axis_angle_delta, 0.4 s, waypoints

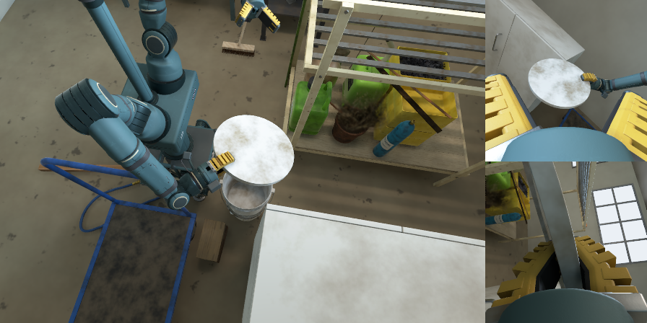R 434 -292 1141, 70 72 0, 0 0 100, 1. L 461 92 1307, 39 -91 -13, -81 -41 43, 87. Camera 533 -601 1922, -7 37 -93, 98 17 0

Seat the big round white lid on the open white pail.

right position: -0.7 0.8 -10.2; rotation: 0.59 -0.16 0.79 0.3; gripper: 0.0
left position: 0.0 0.0 0.0; gripper: 8.7
